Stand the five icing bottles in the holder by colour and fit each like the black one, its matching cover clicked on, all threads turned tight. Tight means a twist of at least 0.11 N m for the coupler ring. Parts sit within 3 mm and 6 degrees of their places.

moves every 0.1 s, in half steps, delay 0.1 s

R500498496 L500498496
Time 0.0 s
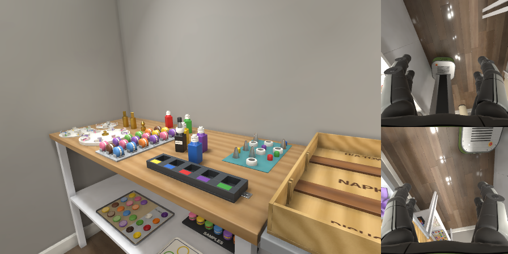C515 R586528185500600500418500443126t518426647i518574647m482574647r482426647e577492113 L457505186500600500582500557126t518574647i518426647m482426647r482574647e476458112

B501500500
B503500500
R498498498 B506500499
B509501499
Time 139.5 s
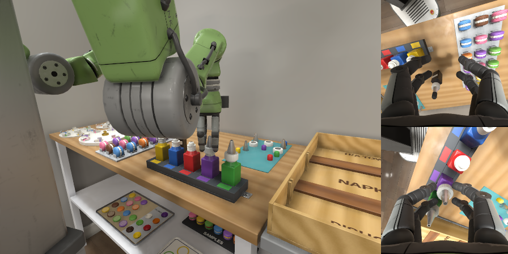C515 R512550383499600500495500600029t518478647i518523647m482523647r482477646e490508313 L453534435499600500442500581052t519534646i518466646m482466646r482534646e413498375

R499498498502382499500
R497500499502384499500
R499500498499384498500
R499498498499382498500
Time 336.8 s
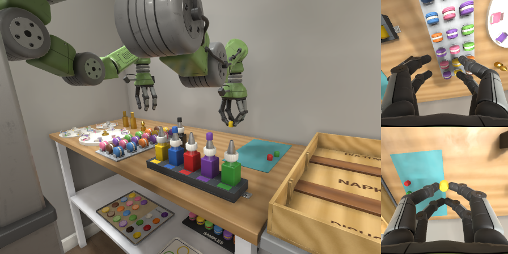C515 R536544436501600501426500568014t518484646i518514646m482506647r482494647e504498365 L450534473500600500442500581052t519534646i518466646m482466646r482534646e419495405

R375468465499494501500
R374474463499494501500
R374478463497494503500
R372480462497494503500
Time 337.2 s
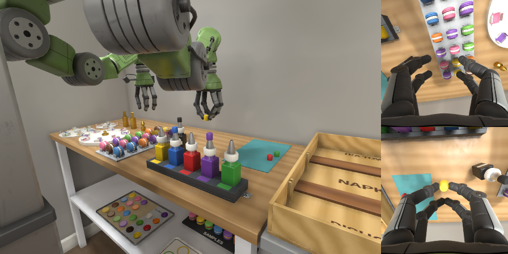C515 R511537429501600501424500564014t518484646i518514646m482506647r482494647e494498355 L450534473500600500442500581052t519534646i518466646m482466646r482534646e420495405

R372482462
R378488465499496501500
R389496468499494501500
R419508476
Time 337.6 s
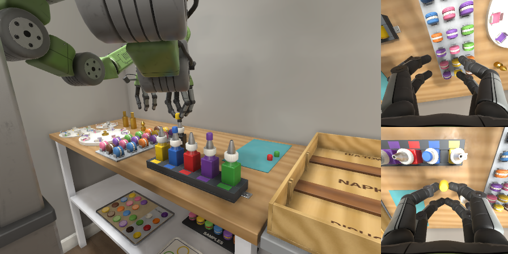C515 R486534422501600501422500562014t518484646i518514646m482506647r482494647e487498349 L450534472500600500442500581052t519534646i518466646m482466646r482534646e420495405

R451514483
R476514490
R490508496
hold
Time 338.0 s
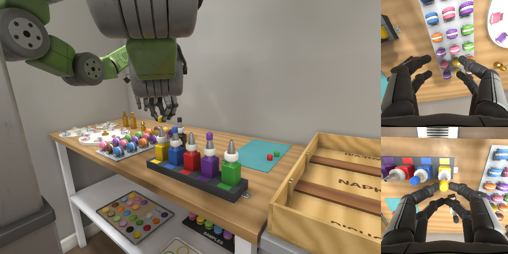C515 R476537419500600500421500561014t518484646i518514646m482506647r482494647e485501347 L450534473500600500442500581052t519534646i518466646m482466646r482534646e420495406

R500500497
hold
hold
hold
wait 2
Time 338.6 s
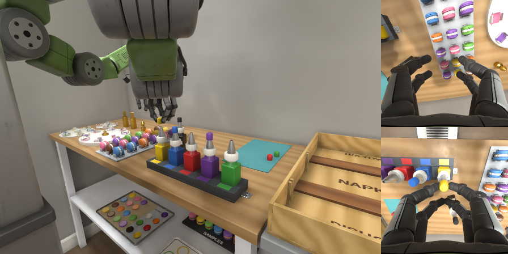C515 R476537419500600500421500561014t518484646i518514646m482506647r482494647e485501347 L450534473500600500442500581052t519534646i518466646m482466646r482534646e420495405

R503498497i499492498
Ri499492498
Ri499492498
Ri499492497
Ri499492497
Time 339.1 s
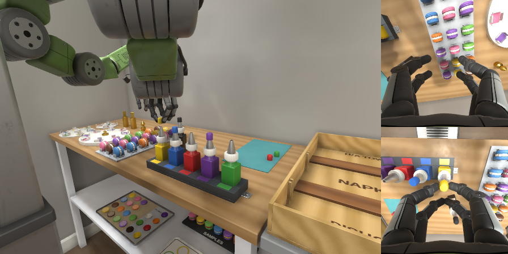C515 R477537419500600500421500561014t518484646i518514647m482506647r482494647e486501347 L450534473500600500442500581052t519534646i518466646m482466646r482534646e420495405

R500504497i498492497
R500514497i498492497
R499520499i498492497
R497524497i498492497e500510494
R499520496i498492497e500506494
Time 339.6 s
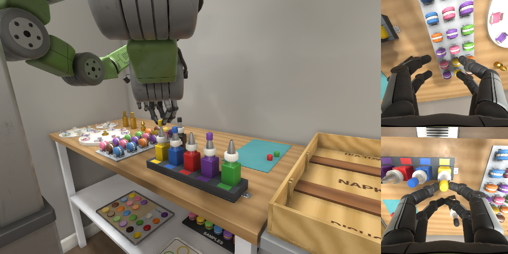C515 R476540419500600500421500561014t518484646i518514647m482506647r482494647e486503347 L450534473500600500442500581052t519534646i518466646m482466646r482534646e420495405

Ri498492497e502502496
Ri498492497
Ri498492497
Ri498492497
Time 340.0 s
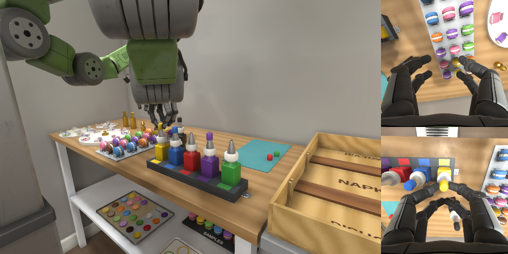C515 R476542419500600500421500561014t518484646i518514647m482506647r482494647e486503346 L450534473500600500442500581052t519534646i518466646m482466646r482534646e420495405

R500500497t500516493i498478489m500477487r500523487
R500502497t500529483i499460474m500460470r500540470
R500504497t500540471i499448455m500450449r500550449
R500508497i499448455m500450449e500496497
R499512499t500538473i499448455e500498497
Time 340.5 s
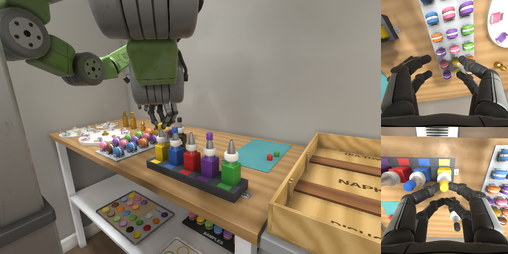C515 R476543419500600500421500561011t518487645i518513646m482504646r482496646e486503346 L450534473500600500442500581052t519534646i518466646m482466646r482534646e420494405

R500518497i499448455m500451450e500506497
R500522497t501536475i499448455e500512497
R502526496
R502526496
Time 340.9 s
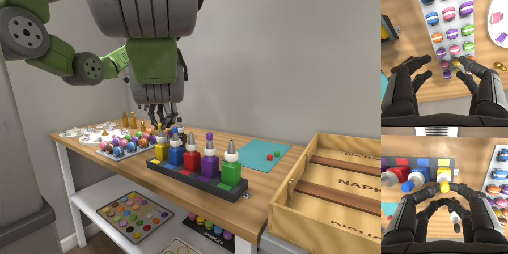C515 R476544419499600501421499561010t519487644i518513645m482504646r482496646e486503346 L450534472500600500442500581052t519534646i518466646m482466646r482534646e420495405

hold
hold
R499518496t499529483i500457471m500458466r500542466
R499512496t499511495i500483493m500483491r500517491
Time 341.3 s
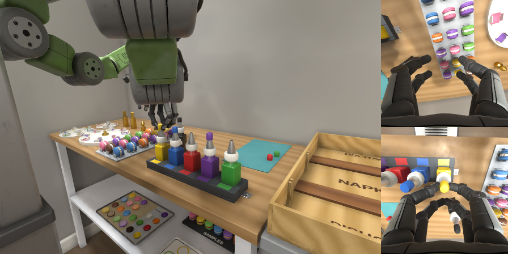C515 R476544419499600500421499561010t520487644i518513644m482504646r482496646e486503346 L450534472500600500442500581052t519534646i518466646m482466646r482534646e420495405

R499506496501500499500t500499500i500500501m500500501r500500501
R500500497i500501500m500501500r500499500
R500496497t500499500i500501500m500501500r500499500
R500492497t500499500i500501500m500501499r500499499
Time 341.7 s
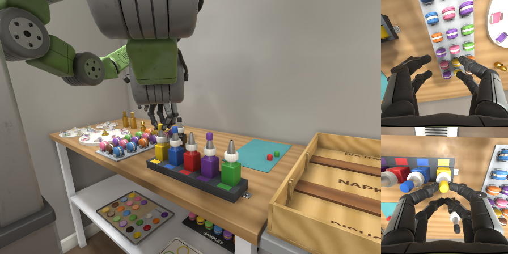C515 R476544420499600500421499561015t520484644i518515646m482507647r482493647e486503346 L450534473500600500442500581052t519534646i518466646m482466646r482534646e420495406

R499482496t500494500i500505500m500506499r500494499
R500472497t499486501i500513500m500517499r500483499
R506466497500494500500t499486501i500513500m500518500r500482500
R520464498500486500500t499492502i500507501
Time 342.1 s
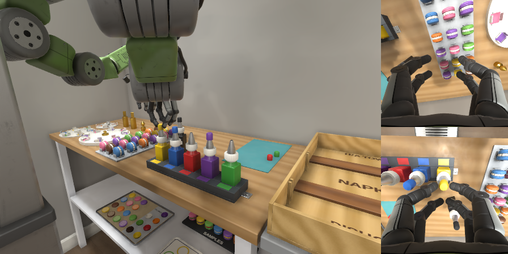C515 R476540419499600501420499560031t519475645i518522646m482516646r482484646e486500346 L450534473500600500442500581052t519534646i518466646m482466646r482534646e420495405

R554470496500466500500t499499501
R589478495500444500500t500503501
R616496494500428500500t500504500
R627512494500418500500r500499500
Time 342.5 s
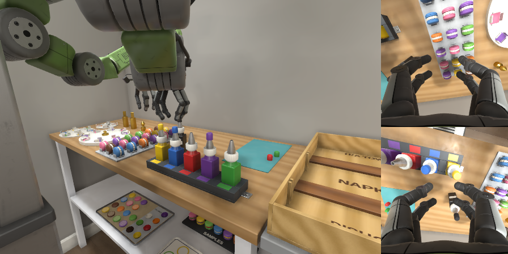C515 R489535419499600501406498535039t518472647i518527647m482526646r482474646e489495345 L450534473500600500442500581052t519534646i518466646m482466646r482534646e420495405

R633524495500414497500t500501500
R633530495500414497500
R630536494500416497500
R630538494503416497500
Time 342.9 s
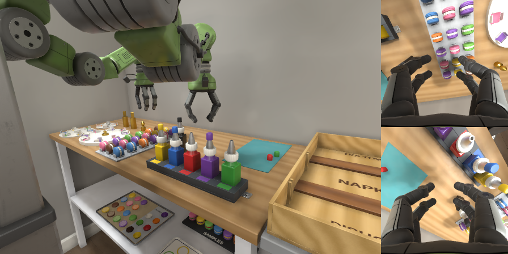C515 R516540418498600499403498476037t519473646i518527647m482526646r482474646e496493347 L450534473500600500442500581052t519534646i518466646m482466646r482534646e420495405

R629542496503418497500
R626544496503418497500
R625552494502420496500
R620556496502422496500
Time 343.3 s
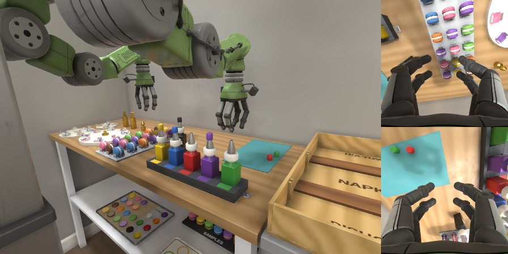C515 R543549418498600499433498426037t519473646i518527647m482526646r482474646e506492353 L450534473500600500442500581052t519534646i518466646m482466646r482534646e420495405

R606562495503432497500
R588566496503442497500
R557560498503462497500
R530544499502480496500
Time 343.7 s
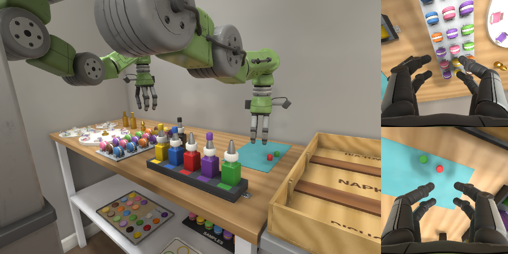C515 R563562417499600499472499404037t519473646i518527647m482526646r482473646e516493358 L450534473500600500442500581052t519534646i518466646m482466646r482534646e419495405

R508526500
R499512499501498499500
R497502500
hold
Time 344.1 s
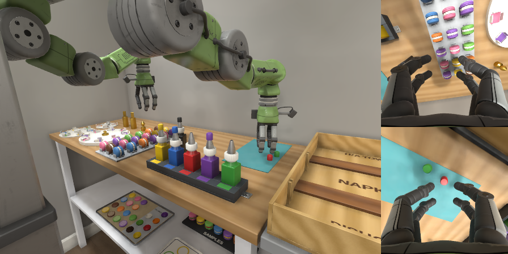C515 R566567417499600500477500403037t519473646i518527647m482526646r482473646e516494359 L450534472500600500442500581052t519534646i518466646m482466646r482534646e419495405

hold
hold
hold
hold
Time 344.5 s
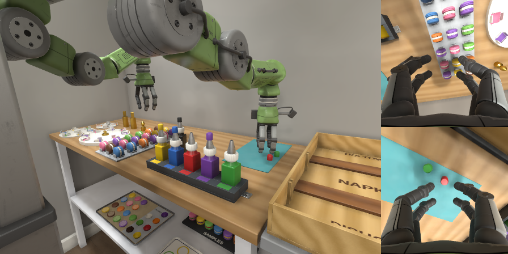C515 R566567417500600500477500403037t519473646i518527647m482526646r482473646e516494359 L450534473500600500442500581052t519534646i518466646m482466646r482534646e419495405

hold
R497506500t500505500i500495500m500496500r500505500
R497514500499500499500
R499524499t500505500i500495500m500496500
R499528499t500505500i500495500m500496500r500505500
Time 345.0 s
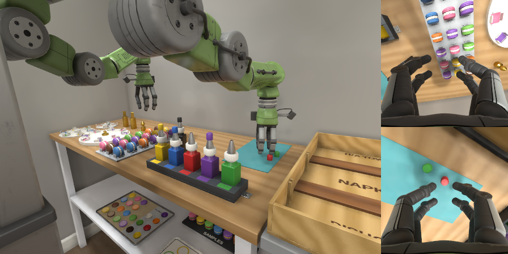C515 R566570418500600499477500403028t519478646i518522647m482523646r482478646e516495359 L450534472500600500442500581052t519534646i518466646m482466646r482534646e419495405

R497528497t500505500i500495500m500496500r500505500e504504504
R499520499t500505500i500495500m500496500e503502503
R499514499t500505500i500495500m500496500r500505500e503502503
R499508499t500505500i500495500m500496500r500505500e501502501
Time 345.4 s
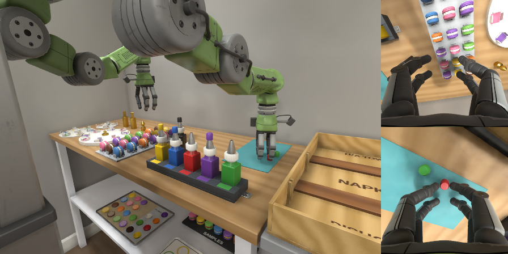C515 R565575418500600499477499403017t519484647i518517647m482518646r482483646e517496360 L450534473500600500442500581052t519534646i518466646m482466646r482534646e419495405

Rt499500500i500498500m500496500e501500501
Rt500499500i500500499m500496500r500505500
Ri500500499m500496500r500505500
Rm500496500r500505500
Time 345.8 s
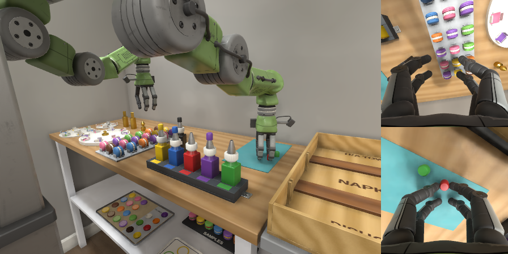C515 R565575418500600499477500403017t518484647i518517646m482514646r482488647e517496360 L450534472500600500442500581052t519534646i518466646m482466646r482534646e419495405

Rm500496500r500505500
Ri500501500m500496500r500505500
Rm500496500r500505500
Rm500496500
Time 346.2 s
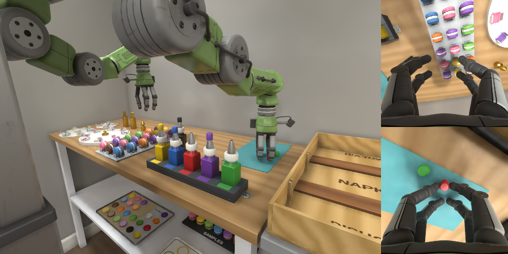C515 R565575418500600500477500403018t519484647i518518646m482509646r482494647e517496360 L450534473500600500442500581052t519534646i518466646m482466646r482534646e419495405

Rm500495500
Rt500501500m500497500
Rt500505498i500495498m500495497r500506497
Rt500507497i500491497m500492495r500510495
Rt500506498m500492496
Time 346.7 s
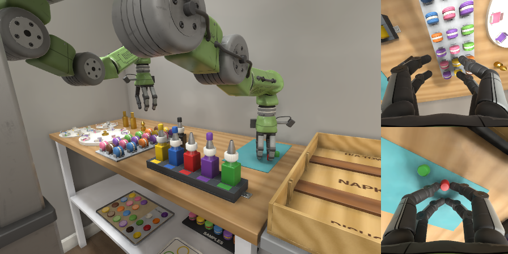C515 R565575418500600500477500403015t519486646i518517646m482507646r482495646e517496360 L450534473500600500442500581052t519534646i518466646m482466646r482534646e419495405

hold
R500496497
R496480496
R489460494500502500500i500493498
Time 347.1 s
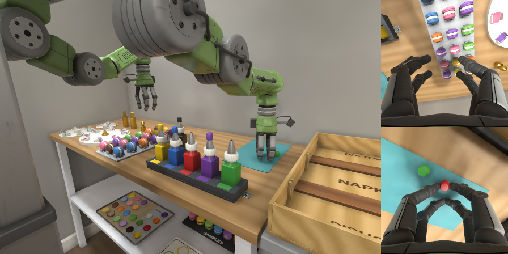C515 R565574417500600500477500403014t519486646i518516646m482507646r482495646e516496360 L450534473500600500442500581052t519534646i518466646m482466646r482534646e419495405

R466432488500504500500
R441414482500506500500
R416410473500506500500
R400420468499508501500
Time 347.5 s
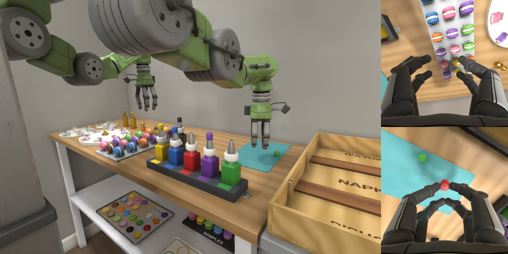C515 R555559414501600500474501403014t519486646i518516646m482507646r482495646e508493352 L450534473500600500442500581052t519534646i518466646m482466646r482534646e419494405

R390432464499510501500e440498446
R385440463499510501500e443510444
R382448463500510503500
R381450462498510504500
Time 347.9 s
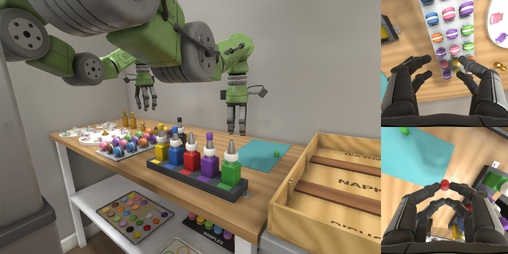C515 R532546407502600501467501406014t519486646i518516646m482507646r482495646e495494339 L450534472500600500442500581052t519534646i518466646m482466646r482534646e420495406

R379454460497510503500
R379458460497510503500
R382466461499510501500
R392476465500510503500
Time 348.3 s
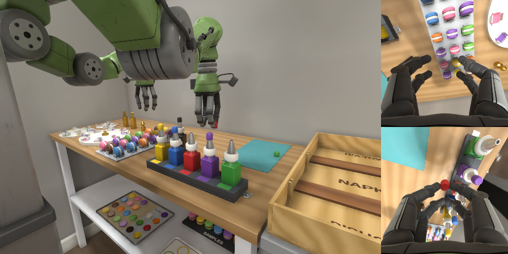C515 R508537400501600501461501408014t519486646i518516646m482507646r482495646e488491326 L450534472500600500442500581052t519534646i518466646m482466646r482534646e420495406

R419492473498508504500
R447506482
R475510491499502501500
R490508496
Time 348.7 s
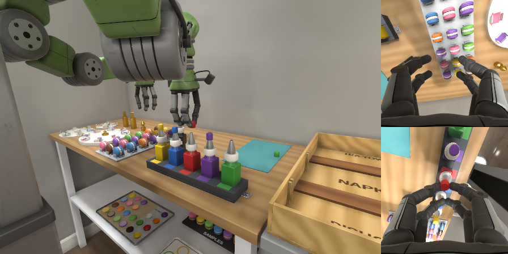C515 R496537396501600500457500410014t519486646i518516646m482507646r482495646e488492321 L450534472500600500442500581052t519534646i518466646m482466646r482534646e420495406

hold
hold
hold
hold
R499510499
